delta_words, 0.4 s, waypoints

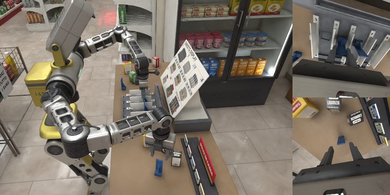R 49 722 551, 0 100 0, 95 0 -31, 50. L -24 747 1003, 0 100 0, 9 0 -100, 29. Base. Camera 844, -1 61 79, 100 1 0

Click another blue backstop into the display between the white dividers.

R right 0 L down 2 away 1 close 29 B500500500
